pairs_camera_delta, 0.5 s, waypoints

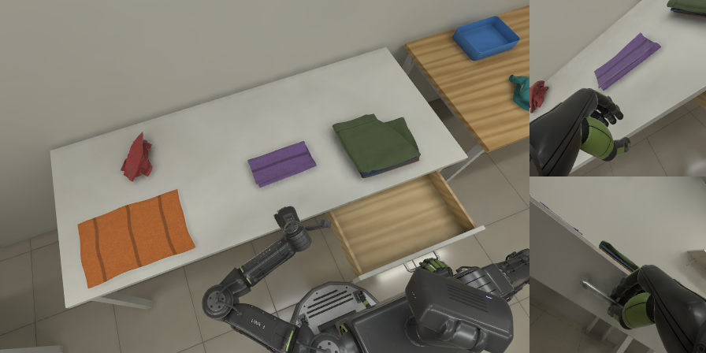R 649 362 1312, -26 -35 90, -27 -87 -41, 1, tips 16 38 124, 23 54 125, 4 54 126, -12 56 122, -27 53 110. L 100 172 1199, 9 40 91, 32 85 -41, 31, tips 15 -24 124, 21 -70 125, 4 -70 125, -13 -70 121, -27 -72 109. Base. Camera 2066, -2 -43 -90

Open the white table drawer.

R: position x=+6 y=+11 z=-9 rotation rx=+0.0 ry=-0.3 rz=+0.5 grip=-1 thumb thumb_x=+5 thumb_y=+40 thumb_z=-23 index index_x=-4 index_y=-20 index_z=-10 middle middle_x=+2 middle_y=-11 middle_z=-7 ring ring_x=+1 ring_y=-5 ring_z=-2 little little_x=+0 little_y=-3 little_z=-1 | L: position x=+0 y=+0 z=+0 rotation rx=+0.0 ry=+0.0 rz=+0.0 grip=-1 thumb thumb_x=+0 thumb_y=+0 thumb_z=+0 index index_x=+0 index_y=+0 index_z=+0 middle middle_x=+0 middle_y=+0 middle_z=+0 ring ring_x=+0 ring_y=+0 ring_z=+0 little little_x=+0 little_y=+0 little_z=+0 | base forward=+0 left=+0 turn_left=+0.0
